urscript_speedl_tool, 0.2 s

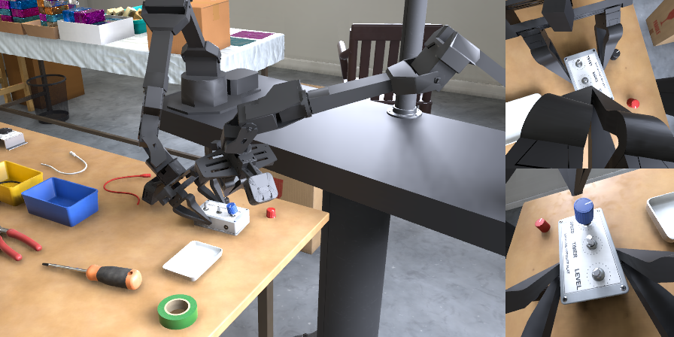R -91 565 973, 65 69 -32, -45 2 -89, 59. L -61 501 942, -23 89 39, 87 1 49, 0. Camera 586, -1 43 90, 100 2 0

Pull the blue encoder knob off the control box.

speedl(in_tool([0.000, 0.000, 0.000, 0.00, 0.00, 0.00]), a=5) # right
rq_move(43) # right
speedl(in_tool([-0.008, 0.006, 0.004, -0.02, -0.03, 0.00]), a=5) # left
rq_move(102) # left
